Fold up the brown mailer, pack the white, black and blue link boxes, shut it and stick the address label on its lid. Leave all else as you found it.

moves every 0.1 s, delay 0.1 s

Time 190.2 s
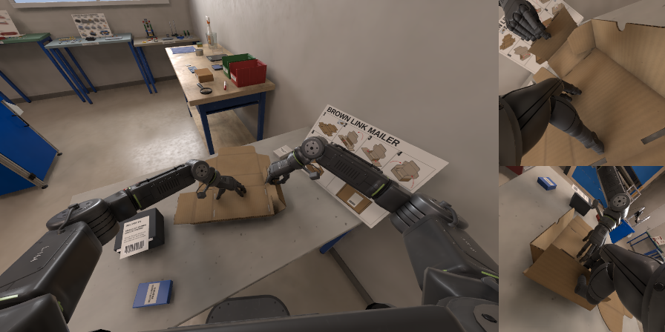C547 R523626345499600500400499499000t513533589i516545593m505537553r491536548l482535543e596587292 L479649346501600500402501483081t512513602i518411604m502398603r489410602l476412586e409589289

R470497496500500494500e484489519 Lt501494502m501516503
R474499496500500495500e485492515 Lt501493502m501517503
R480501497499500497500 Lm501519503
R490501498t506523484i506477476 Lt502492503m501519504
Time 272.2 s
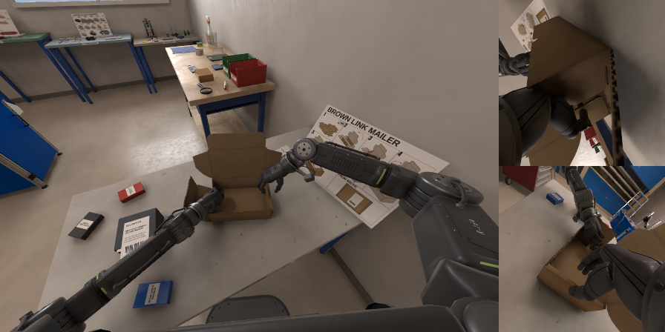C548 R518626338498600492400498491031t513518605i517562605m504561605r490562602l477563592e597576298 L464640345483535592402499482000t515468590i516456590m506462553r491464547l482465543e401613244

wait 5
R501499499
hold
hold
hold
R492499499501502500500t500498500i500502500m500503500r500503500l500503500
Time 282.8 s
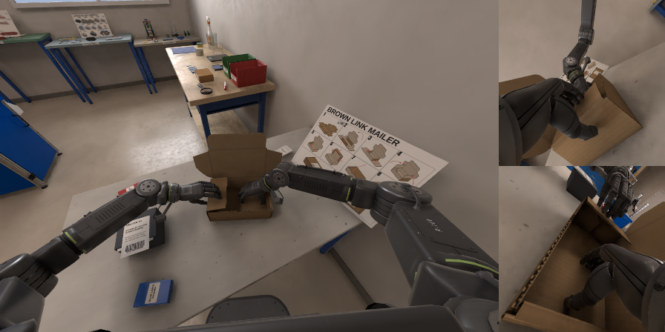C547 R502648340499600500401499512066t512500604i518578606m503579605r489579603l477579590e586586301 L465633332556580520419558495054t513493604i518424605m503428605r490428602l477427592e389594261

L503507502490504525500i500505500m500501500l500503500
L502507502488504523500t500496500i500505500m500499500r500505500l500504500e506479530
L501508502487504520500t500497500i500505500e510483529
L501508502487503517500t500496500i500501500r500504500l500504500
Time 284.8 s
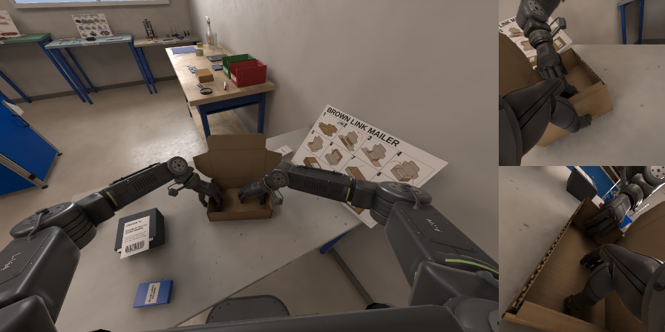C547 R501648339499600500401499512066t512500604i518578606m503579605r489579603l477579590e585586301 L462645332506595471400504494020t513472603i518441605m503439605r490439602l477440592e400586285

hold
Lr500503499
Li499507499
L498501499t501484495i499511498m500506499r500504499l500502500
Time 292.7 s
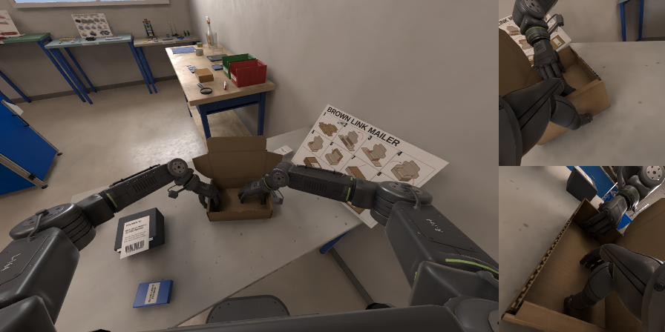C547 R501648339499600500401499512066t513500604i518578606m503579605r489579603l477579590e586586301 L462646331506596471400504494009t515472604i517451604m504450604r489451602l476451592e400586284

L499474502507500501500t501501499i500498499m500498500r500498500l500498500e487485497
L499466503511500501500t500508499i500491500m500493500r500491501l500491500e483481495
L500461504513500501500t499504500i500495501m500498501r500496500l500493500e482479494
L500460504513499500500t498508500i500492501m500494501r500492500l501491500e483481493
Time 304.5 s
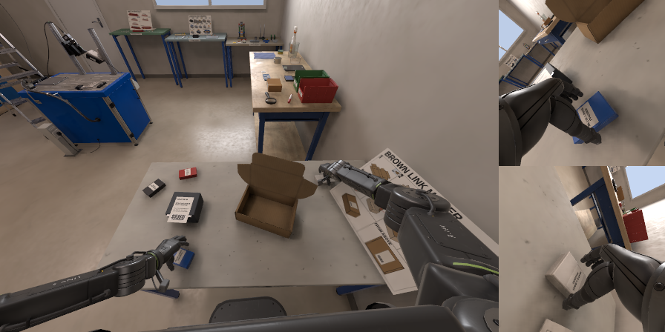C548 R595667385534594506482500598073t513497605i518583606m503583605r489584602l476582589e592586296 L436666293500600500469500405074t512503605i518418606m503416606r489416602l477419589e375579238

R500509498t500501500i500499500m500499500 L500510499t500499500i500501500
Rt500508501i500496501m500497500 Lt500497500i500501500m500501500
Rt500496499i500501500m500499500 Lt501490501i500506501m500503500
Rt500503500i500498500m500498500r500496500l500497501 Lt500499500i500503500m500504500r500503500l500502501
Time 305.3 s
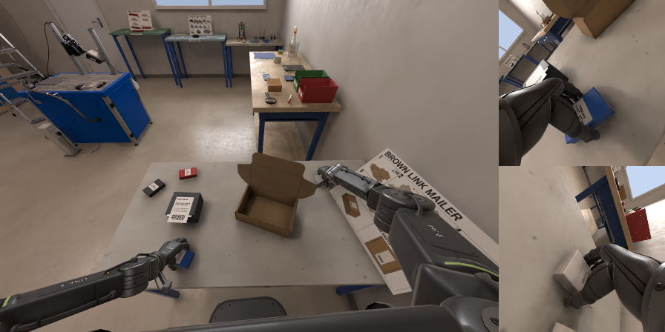C548 R595671385534594506482500598064t513501605i518578605m504578605r489578602l477581589e588589297 L436670293500600500469500405065t513499605i518422605m503420605r489422602l477422590e376582238

Rt500499500i500499500m500499500 Lt500492500i500507500m500505500
Rt500499499i500499499m500498500r500497500l500498501 Lt500502499i500501500m500502500r500502500l500503501
Ri500498499m500497500r500496500l500498501 Lt500499499i500502500m500504500r500504500
Rt500502500i500501500m500499500 Lt500496500i500504500m500503500
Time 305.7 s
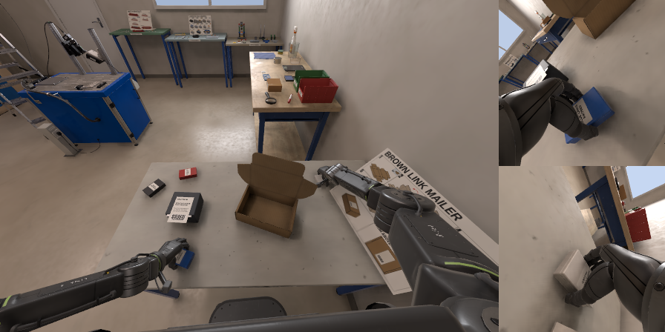C548 R596671385534594506482500598059t513504605i518576605m504576605r489576602l477577591e588589297 L436670293500600500469500405057t513494605i518426605m503424605r489423602l477423591e376582238

Rt500512500i500495501m500496500 Lt500499500i500501500m500502500
Rt500503500i500496500r500497500l500497500 Lt500494500i500502500m500501500r500505500l500504501
Rt500502500m500495500r500495500l500496500 Lt501487499i500506500m500503500r500506500l500505501
Rt500503500i500500499m500499500l500496500 Lt501478497i500511499m500506499
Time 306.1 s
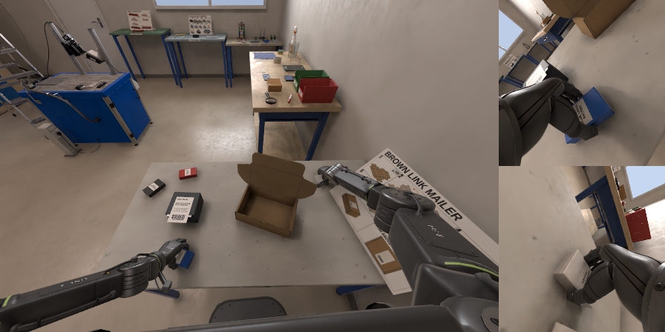C548 R595671385534594506482500598052t513508605i518573605m504573605r489573602l477573592e588589297 L436670293500600500469500405053t513492605i518428605m504427605r489428602l477427592e376582238

Rt501515499i500497500m500499500r500498500 Lt501478496i500512499
Rt501524496i500492500m500497499 Lt501477496i500514499m500507499l500503500
Rt501525495i500490500m500495499r500498500 Lt500479497l500503500
Ri500487499m500492499l500499500
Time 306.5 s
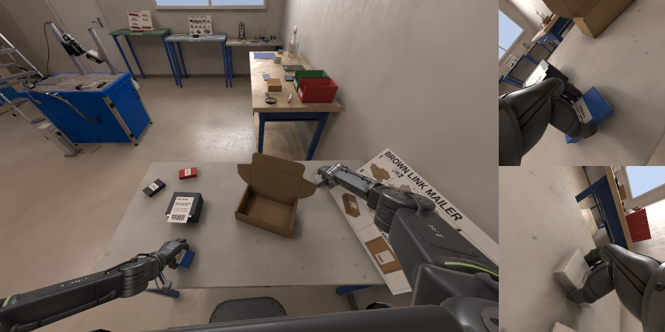C548 R596671385534594506482500598050t513511605i518573605m504573605r489573602l477571592e588589297 L436670293500600500469500405049t513490604i518428605m503428605r489428602l477430592e376582238

Ri500486499m500491499l500498500 Lt500477496r501504500l500499500
Ll500499500
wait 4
L501499498
hold
hold
Rt499522495r501496500
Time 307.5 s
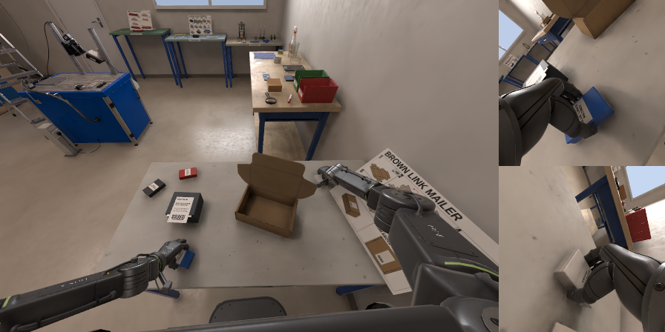C548 R596671385534594506482500598049t514512604i518573605m503573605r489573602l477569592e588589297 L436670293500600500469500405049t513490605i518429605m503429605r490429602l477430592e376582238

L500499499
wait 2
L507480501501505500500
L516461503502511499500
R500498498 L531452506504520498500
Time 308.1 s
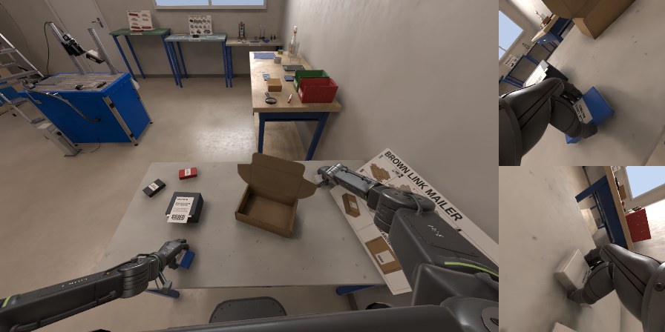C548 R596671385534594506482500598049t513511604i518573605m503573605r490573602l477569592e588589297 L436669293500600500468500405049t513490605i518429605m503429605r490429602l477430592e376582238

L543455509505528497500
L551462512506534496500e503497527
L555466516506536495500e507501537
R499499499 L557471520504537496500e513502551
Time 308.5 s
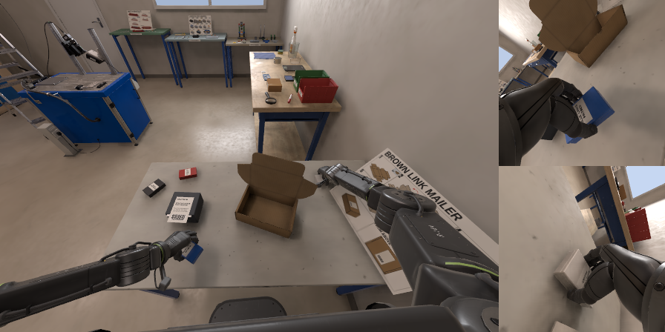C548 R596671385534594506482500598049t513511604i518572605m503573605r490573602l477569592e588589297 L448654296503600504443505418049t513490605i518429605m503429605r490429602l477430592e375578242

L558475523502537498500e520501563
L559479526501538499500
L560481528501538499500
L559483530500538499500
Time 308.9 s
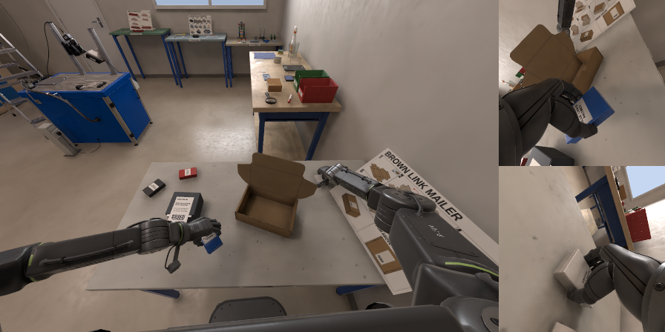C548 R595671385534594506482500598049t513511604i518572605m503573605r490573602l477569592e588589297 L467646303508600505415510448049t513490605i518429605m503429605r490429602l477430592e380578260

L557484534500537500500
L555487541500535502500
L553490547501533503500
L551493552501532503500
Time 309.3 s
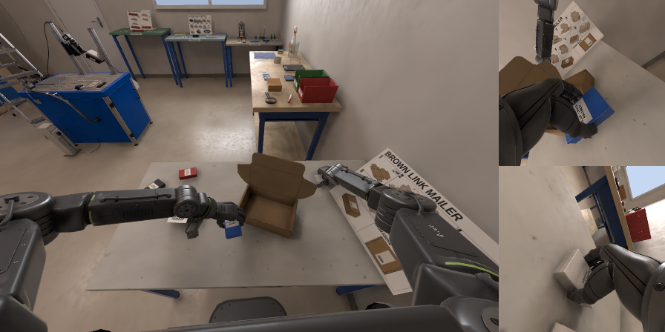C548 R595671385534594506482500598049t513511604i518572605m503573605r490573602l477569592e588589296 L486641314509600501401509488049t513490605i518429605m503429605r490429602l477430592e396573286

L549496554501530503500
L544506553501526504500
L538515547502521506500
L524515531502513505500
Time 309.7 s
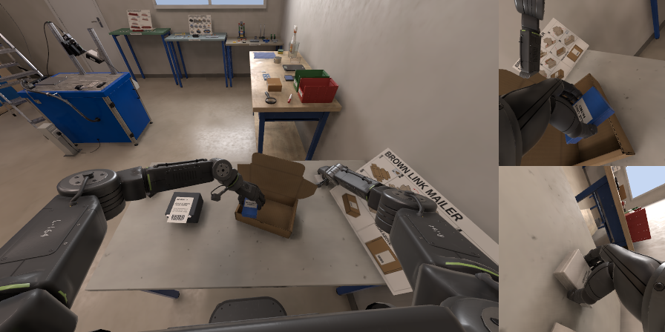C548 R595671385534594506482500598049t513511604i518572605m503573605r490573602l477569592e588589296 L502641332504600498403505523049t513490605i518429605m503429605r490429602l477430592e420576300

L512508515
hold
L498500500
hold
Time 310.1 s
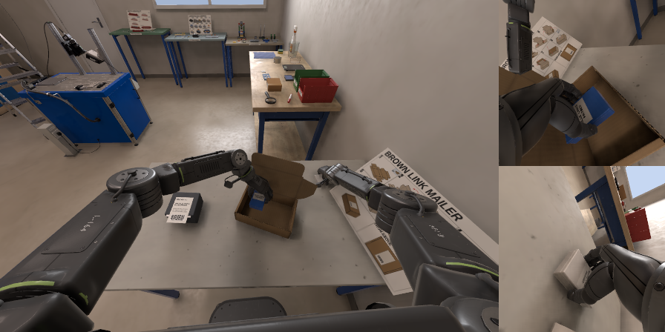C548 R595671385534594507482500598049t513511604i518572605m503572605r490573602l477569592e588589296 L508644341500600499406500534049t513490605i518429605m503429605r490429602l477430592e435579303

L499500499501500500500
hold
hold
L498515499
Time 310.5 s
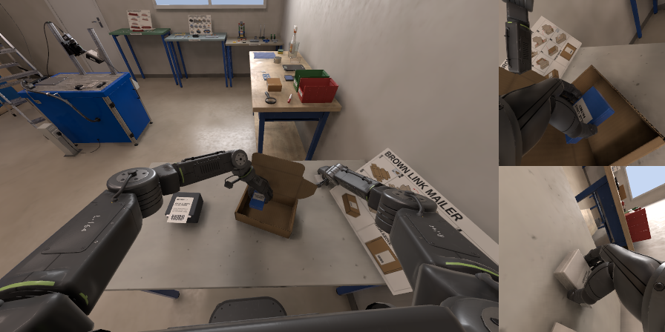C548 R595671385534594507482500598049t513511604i518572605m503572605r490573602l477569592e588589296 L508645341500600500406500534049t513490605i518429605m503429605r490429602l477430592e436579303

L498532500
L497547500
L497550500e529525491
L498544500
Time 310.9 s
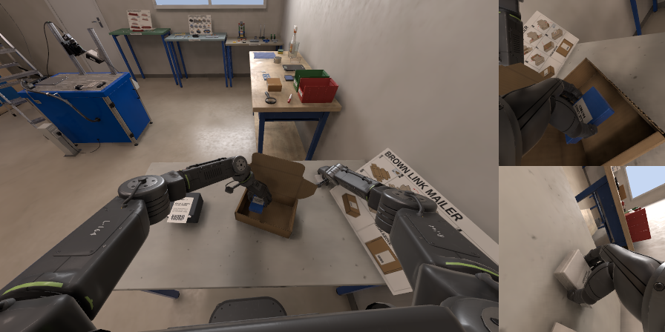C548 R595671385534594506482500598049t513511604i518572605m503572605r490573602l477569592e588589296 L508653341500600500406500534049t513490605i518429605m503429605r490429602l477430592e439584301

L498535499
L499524499
L499516498t499482497i499510499m501504499r500503500
Lt500494500i500503500m500502500r500501500
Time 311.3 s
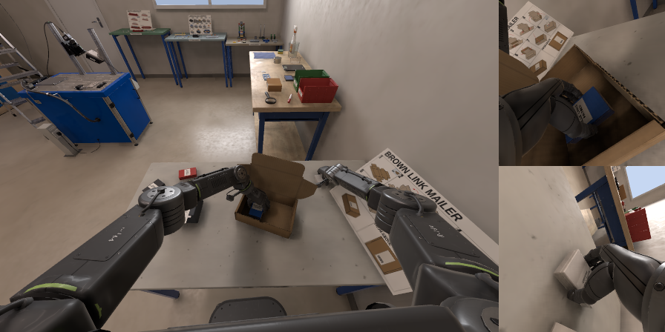C548 R595671385534594507482500598049t513511604i518572605m503572605r490573602l477569592e588589296 L507667342500600500406500534049t513490605i518429605m503429605r490429602l477430592e447590298

Lt500501500i500499500m500499500r500499500l500499500
Lt500501500i500499500m500499500r500499500l500498500
Lt500501500i500498500m500498500r500498500
Lt500502500i500498500m500497500r500497500l500497500
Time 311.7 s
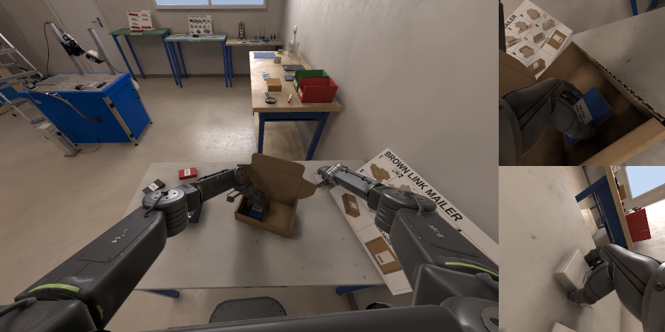C548 R595671385534594507482500598049t513511604i518572605m503572605r490573602l477569592e588589296 L507669341500600500406500534053t513493605i518427605m504427605r490427602l476428592e449591298

Lt500506500i500495500m500495500r500495500l500495499
Lm500496500r500497500l500495499
Lt500504500i500498500m500499500
Lt500501500
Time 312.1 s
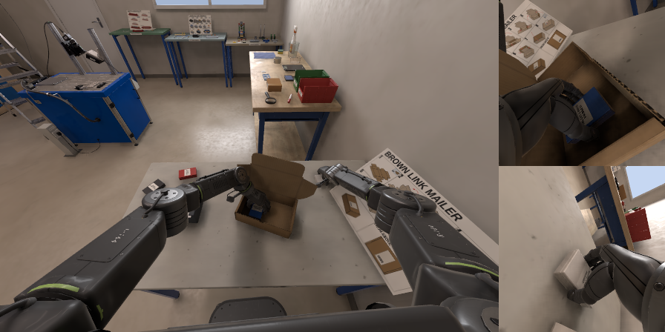C548 R595671385534594507482500598049t513511604i518572605m503572605r490573602l477569592e588589296 L507669342500600500406500534063t513498605i518423605m504423605r489423602l476423591e449591298

Li500501500
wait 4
L498499498
hold
hold
Rt501523496i499487499m501492499r500497500
hold
